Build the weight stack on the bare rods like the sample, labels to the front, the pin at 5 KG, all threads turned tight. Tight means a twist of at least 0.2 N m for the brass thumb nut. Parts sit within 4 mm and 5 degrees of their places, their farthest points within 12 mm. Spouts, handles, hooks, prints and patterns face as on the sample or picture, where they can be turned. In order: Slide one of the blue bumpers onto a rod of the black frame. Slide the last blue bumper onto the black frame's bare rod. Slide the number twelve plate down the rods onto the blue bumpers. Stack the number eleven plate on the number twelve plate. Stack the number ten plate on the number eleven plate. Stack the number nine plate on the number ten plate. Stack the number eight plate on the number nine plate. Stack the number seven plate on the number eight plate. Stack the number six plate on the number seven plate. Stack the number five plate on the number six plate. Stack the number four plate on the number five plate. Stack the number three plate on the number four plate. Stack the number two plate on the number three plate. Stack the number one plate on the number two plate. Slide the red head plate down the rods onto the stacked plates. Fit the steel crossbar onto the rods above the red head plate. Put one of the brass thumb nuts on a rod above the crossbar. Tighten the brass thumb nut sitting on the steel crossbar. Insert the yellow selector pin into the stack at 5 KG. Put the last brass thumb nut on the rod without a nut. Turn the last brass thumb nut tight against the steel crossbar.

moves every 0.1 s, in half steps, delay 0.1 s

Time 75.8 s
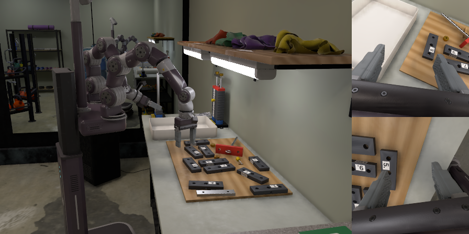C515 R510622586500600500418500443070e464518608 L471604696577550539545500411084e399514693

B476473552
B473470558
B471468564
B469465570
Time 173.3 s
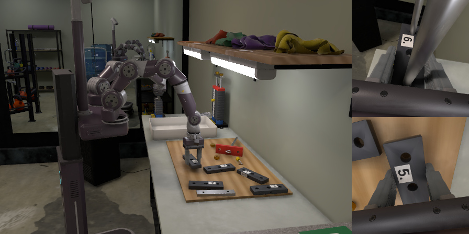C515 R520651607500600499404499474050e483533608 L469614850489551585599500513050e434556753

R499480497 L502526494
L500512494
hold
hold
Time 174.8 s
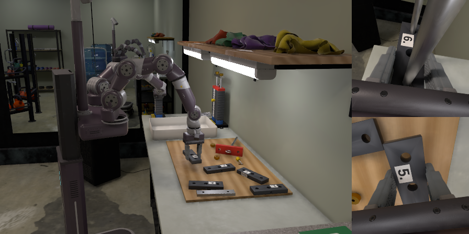C515 R521647607500600500404500474050e483532609 L469619850489550586599500513050e435559754

hold
hold
hold
L497494497502500501500
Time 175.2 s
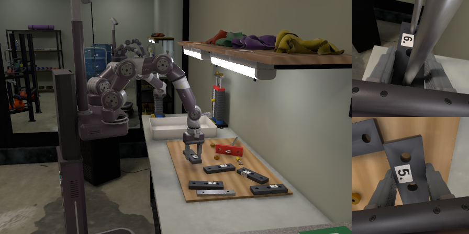C515 R521647607500600500404500474050e483532608 L469619850489549586599500513050e435559753

hold
hold
hold
L497494497502500501500
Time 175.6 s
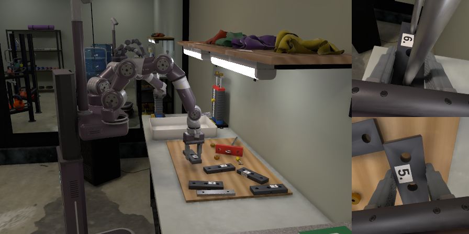C515 R521648607500600500403500474050e483532608 L469619850489548587599500513050e435559753

hold
hold
hold
L500494496496500499515
R498492499502498501500 L501498496493502497500
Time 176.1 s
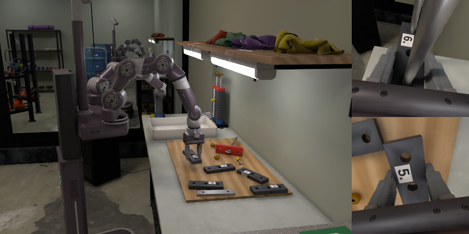C515 R521648607500600500404500474050e483532608 L469619850488548587599501513050e435559753

hold
L498502495
R497492501 L500494478
L502488451
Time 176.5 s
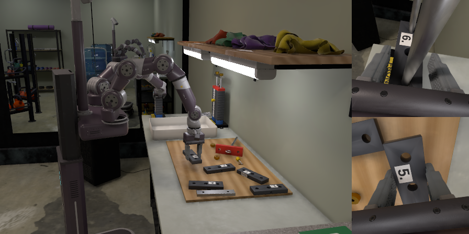C515 R521648607500600500404500473050e483532608 L470619849490551586599500512065e435557753

L505478418
L509470390500502500519
R498492499 L510460377500512500500
R497492501 L513454374499522502500
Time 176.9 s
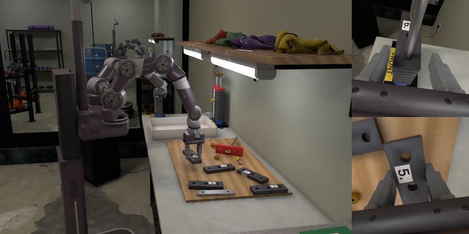C515 R521648607500600500404500473050e483532609 L472614830492550586600499510084e434543740

L514454372499530502500
R496490505500496500500 L515458370497534501500
R493486519500488500500 L514466368497536501500
R490478537503478499500 L515474366499536502500
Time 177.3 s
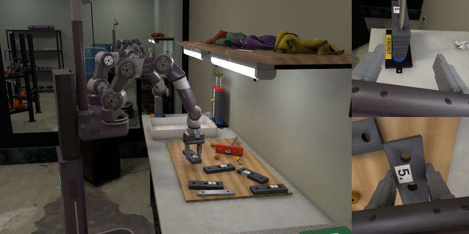C515 R520647608499600500404499471050e482532610 L476604803511550586599500487084e425528723

R482468566503462499500 L515482366499538502500
R477460590502446501500 L515486366498538499500
R472456607502434501500 L513490363498536499500
R471454616502430501500 L512492363497536501500
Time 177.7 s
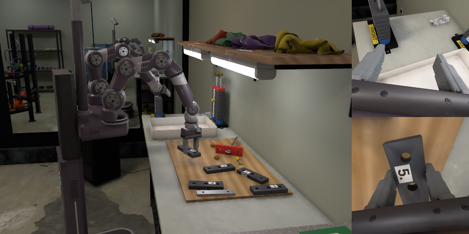C515 R517642623500600500419499442050e478526620 L480601774534550580592501461084e415521708

R472454618502430501500 L510496362499536502500
R473452616503430499500 L509500359498534499500
R473454616502428501500 L508504357498534499500
R473454616502428501500 L505506358498534499500
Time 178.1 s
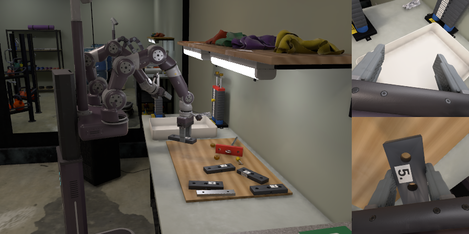C515 R511633647500600499458500409050e470521633 L483600744552550569579501439084e409517699

R473454616504428501500 L503508357498534499500
R471454616504430501500 L500512358497534501500
R473456610502434501500 L497516357497534501500
R476460598502442501500 L494520358498534499500
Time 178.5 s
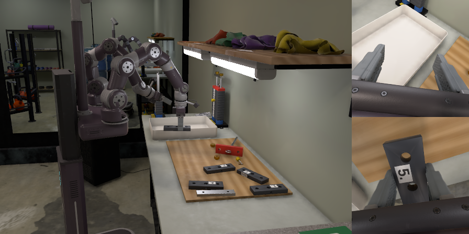C515 R505625672500600500510500400050e464520643 L484602715567550554563500422084e408516691

R481468574502454501500 L492526359498532499500
R487476549502470501500 L496532365497530501500
R495484524502484501500 L514544396497526501500
R497490507 L535554434497520501500
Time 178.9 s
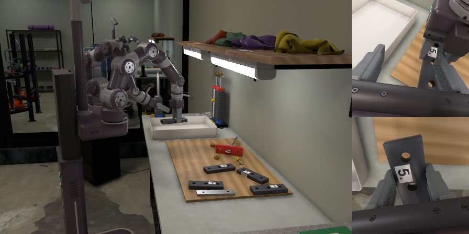C515 R501620685500600500537500407050e462520648 L484607689576550540547500412084e409519684

L541550473
L535536499
R498492499497500501500 L517518507
hold
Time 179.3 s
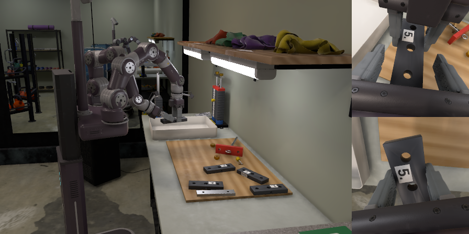C515 R502620686500600500539500408050e462520649 L493618682579551534539499408084e418528679

hold
L498498499
hold
hold
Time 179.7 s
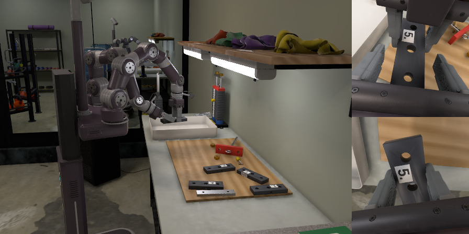C515 R501620686500600500539500408050e462521649 L493618682579551533539499408084e418528679

L497500501
L499502504
hold
hold
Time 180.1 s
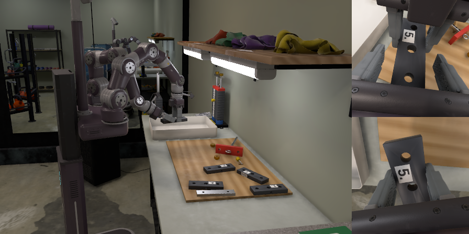C515 R501620686500600500539500408050e462521649 L493618683579551533539499408084e418528679

L499498497500500500482
L507496498501500498500
L513496501
L508496501
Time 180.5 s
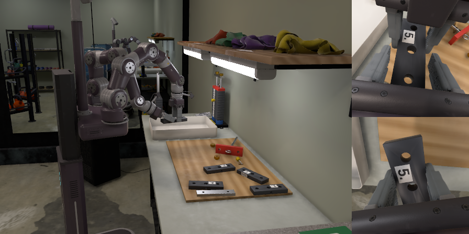C515 R501620686500600500539500408050e462521649 L494618683580551533539499408066e419528679

hold
hold
L498498499500500500460
L498498499500500500460
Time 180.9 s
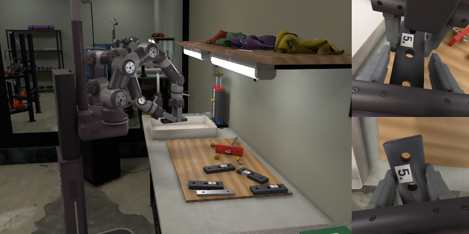C515 R501620686500600500539500408050e462521649 L495618683580551533539499408066e419528679

L498498499500500500460
L498498499501500498490
L498498499501500498490
L496498499500500500490
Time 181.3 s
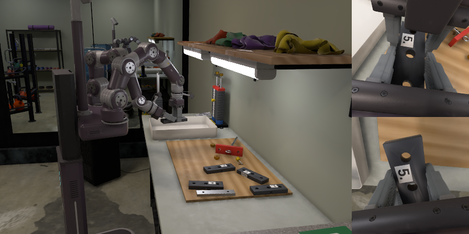C515 R502620686500600500540500408050e462520649 L495618683580550534539499408050e419529679

hold
hold
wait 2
R496498500500502500520
hold
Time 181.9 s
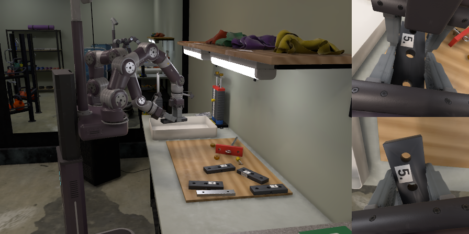C515 R501620686500600500540500408050e462521649 L495618683579551533539499408050e419529679

hold
R496498499
hold
hold
R502486501 L498490499
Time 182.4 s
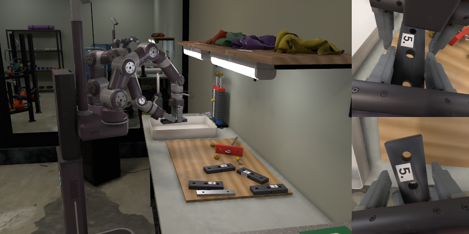C515 R501620687500600500539500408070e462520649 L495619683579552533539499408050e420529679

R509464504 L496490500
R517448496500514500492 L490484504501498496500
R518442477500538500500 L482474512501496496500
R511456451498566499500 L483462538502490494500
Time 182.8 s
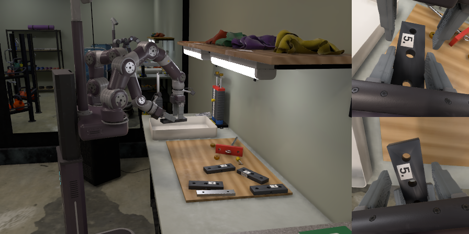C515 R504612686500600500532500405062e461517646 L494617684579551534540499408050e418527680

R497486426498590499500 L490446580505480493500
R486508415498604499500e494490476 L499438611507474494500e498462538
R487516413498610499500 L499434627507470494500
R490516416498610499500 L496434630507468494500
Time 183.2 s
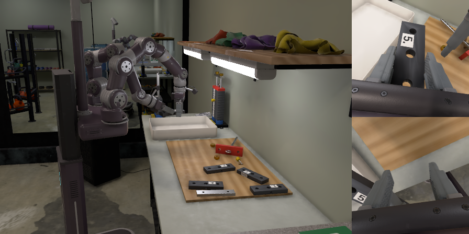C515 R504610671500600500466500406062e459512636 L493607702574548546552500415050e416519688

R489516418498608499500 L491434630507466494500
R491516421498608499500 L485434630507466494500
R494516424498608499500 L481434630507466494500
R497516426498608499500 L479434629506466496500
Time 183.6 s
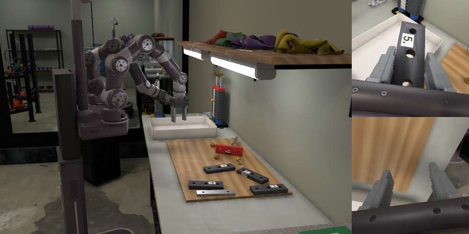C515 R504614654500600501408500460062e458510629 L491595730562545564571502430050e412514697

R498516428498608499500 L478434627505466498500
R500518429497608501500 L476434626505466498500
R501516432497608501500 L472436624505464498500
R503518432498608499500 L469434626503464499500
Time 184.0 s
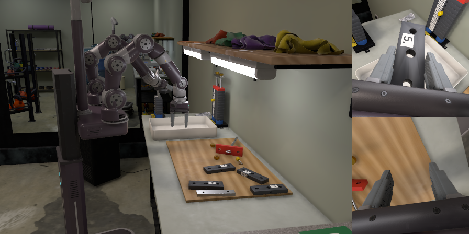C515 R504618639500600501407499538062e460510623 L486582757545544578586503449050e411510703

R505516433496608499500 L468434623503464499500
R505516433498608499500 L466432622501464498500
R507518434498608499500 L467434620500464500500
R510518433498608499500 L470432619498464499500
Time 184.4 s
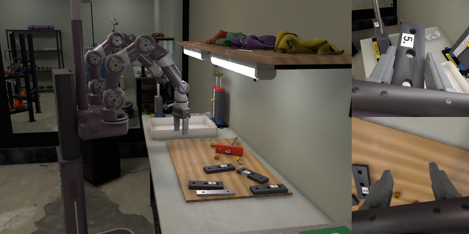C515 R506621627500600500454500589062e461511618 L480572781525545586596503471050e413508709

R513518434498608499500 L472432618499464497500
R515518435497608501500 L475430617499466497500
R516516433498608499500 L479428619497468497500
R518516432498608499500 L482436620497472497500
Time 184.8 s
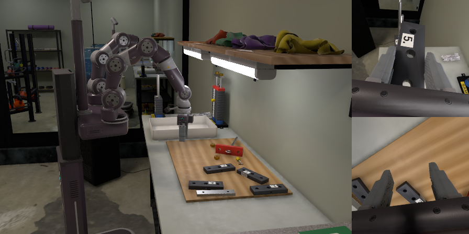C515 R510625611500600500541500591062e467514610 L474558809499549587600502500050e421510723

R518518432498608499500 L485454625500480496500
R521518431498608499500 L485472625503490497500
R524518430498610499500 L485486623504496500500
R524518428498608499500 L487492603
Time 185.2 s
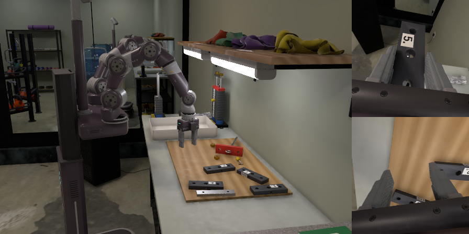C515 R515629597500600500594500534062e472519603 L471551836489552585599500512050e428521741

R528518425498608499500 L490494574
R531518422499608497500 L495490541
R532518420499608497500 L497488514
R534518419498608499500
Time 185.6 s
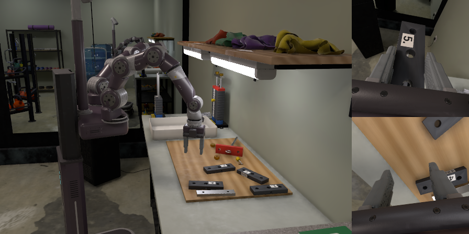C515 R521633582500600500590500456062e477525594 L469552851489552585599501513050e430531749

R538518416500608500500
R540520415498608499500
R543520414498606499500
R536532426498590499500
